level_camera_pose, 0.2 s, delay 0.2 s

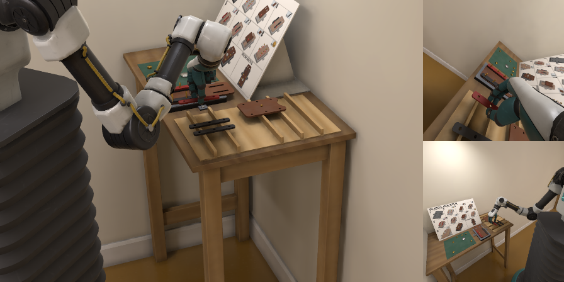R -63 782 1600, 0 100 0, -32 0 95, 12, tips 16 33 124, 23 60 125, 7 60 125, -10 42 58, -21 41 52. Base. Camera 851, -2 50 87, 100 4 0
R484695650500600500468500595012t500500500i500500500m500500500r500500500l500500500 B500500500

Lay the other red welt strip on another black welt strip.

R476696671500600500468500595000t500506499i500496500m500497499
